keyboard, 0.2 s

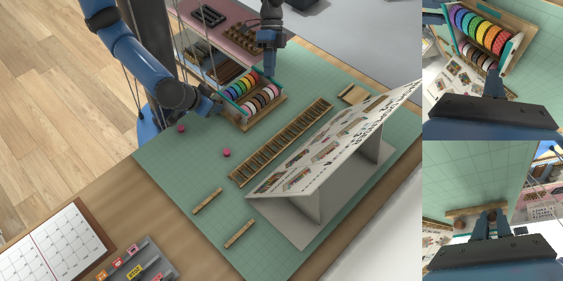R -25 779 648, 48 76 44, -67 -1 74, 21. L 144 738 740, -4 74 -68, 62 55 56, 0. Base. Camera 832, -4 83 55, 100 5 0

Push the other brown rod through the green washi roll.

R> d2 w2 x21
